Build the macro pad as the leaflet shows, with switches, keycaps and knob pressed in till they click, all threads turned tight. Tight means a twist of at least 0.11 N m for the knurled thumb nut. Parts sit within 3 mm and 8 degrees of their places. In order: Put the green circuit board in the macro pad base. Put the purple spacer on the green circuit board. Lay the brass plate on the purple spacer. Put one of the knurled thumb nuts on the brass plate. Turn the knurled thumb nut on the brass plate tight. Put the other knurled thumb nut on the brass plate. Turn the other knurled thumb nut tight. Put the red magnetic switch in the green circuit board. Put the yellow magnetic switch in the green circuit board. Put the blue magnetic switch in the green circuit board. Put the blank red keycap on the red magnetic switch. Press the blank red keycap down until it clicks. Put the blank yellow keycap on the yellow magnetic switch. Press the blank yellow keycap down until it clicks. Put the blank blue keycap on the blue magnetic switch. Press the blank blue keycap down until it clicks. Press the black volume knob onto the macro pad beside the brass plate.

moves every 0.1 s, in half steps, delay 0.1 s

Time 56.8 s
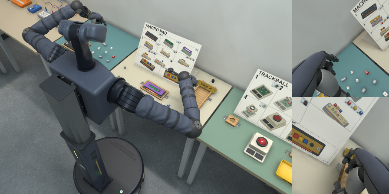C552 R562798499496600502561501579032t516515608i516579609m506543574r490540566l479539559e551753398 L417747582500600500428500430072t515512623i515395624m506456575r490460566l478461560e330724533

R600500539499502494500
R594500537499502494500
R579506531498500496500
R561512525
R535526516500500497500
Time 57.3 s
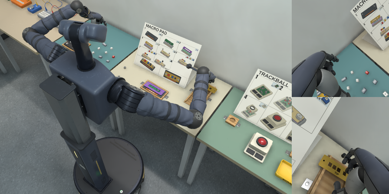C552 R589798508499600500562500579032t516515608i516579609m506543574r490540566l479539559e553752411 L417748582500600500428500430072t515512623i515395624m506456575r490460566l478461560e330724533

R515536506
R504526501
hold
hold
hold
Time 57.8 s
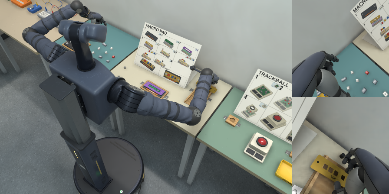C552 R594804510500600500561500579032t516515608i516579609m506543574r490540566l479539559e552754415 L417747582500600500428500430072t515512623i515395624m506456575r490460566l478461560e330724533

R500516503
R502532504
R503536502
R502530501500502500500
R500518500
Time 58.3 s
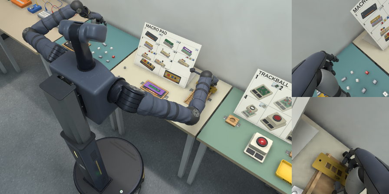C552 R595810511500600500562500579032t516515608i516579609m506543574r490540566l479539559e551756417 L417748582500600500428500430072t515512623i515395624m506456575r490460566l478461560e330724533

hold
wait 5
R501498498
hold
hold
hold
